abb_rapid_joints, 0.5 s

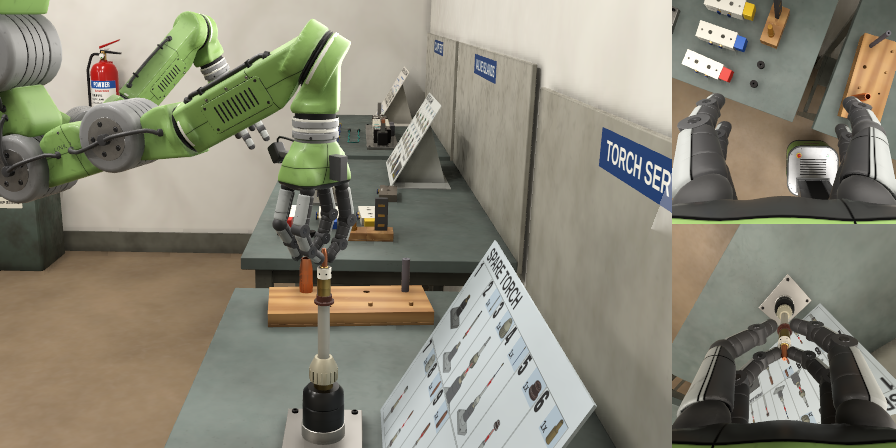R joints 38 10 86 22 104 165 41, 459 -493 1056, 0 0 -100, 90 44 0, 13, tips 18 -14 147, 18 15 147, -18 10 145, -18 -10 145. L joints 13 -22 91 66 60 -140 135, 535 273 1096, 46 0 -89, 0 -100 0, 126, tips 18 74 147, 18 -74 147, -18 -74 147, -18 74 147. Torso joints 719. Base. Camera 177 -1447 1363, 30 92 -26, 95 -31 1
T_ROB_R: MoveAbsJ [37.9,10.3,86.3,21.7,104.5,165.0,40.8], vmax, fine, tool0;
T_ROB_R: g_MoveTo 13.0;
T_ROB_R: Set_thumb [18.4,-14.4,146.6];
T_ROB_R: Set_index [18.4,14.6,146.7];
T_ROB_R: Set_middle [-18.4,10.1,145.1];
T_ROB_R: Set_ring [-18.4,-9.9,144.7];
T_ROB_L: MoveAbsJ [12.7,-21.6,91.3,66.5,60.4,-140.4,134.7], vmax, fine, tool0;
T_ROB_L: g_MoveTo 126.1;
T_ROB_L: Set_thumb [18.4,74.0,146.6];
T_ROB_L: Set_index [18.4,-74.0,146.6];
T_ROB_L: Set_middle [-18.4,-74.1,146.6];
T_ROB_L: Set_ring [-18.4,74.0,146.6];
Set_torso [719.3];
Set_base [0.0,0.0,0.0];

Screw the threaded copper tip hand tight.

T_ROB_R: MoveAbsJ [36.8,15.0,80.0,23.7,103.9,165.8,103.8], vmax, fine, tool0;
T_ROB_R: g_MoveTo 12.9;
T_ROB_R: Set_thumb [18.4,-14.3,146.6];
T_ROB_R: Set_index [18.4,14.5,146.7];
T_ROB_R: Set_middle [-18.4,-6.3,137.4];
T_ROB_R: Set_ring [-18.4,6.4,137.1];
T_ROB_L: MoveAbsJ [12.8,-21.7,91.3,66.5,60.5,-140.4,134.6], vmax, fine, tool0;
T_ROB_L: Set_index [18.4,-74.1,146.5];
T_ROB_L: Set_ring [-18.4,74.1,146.5];
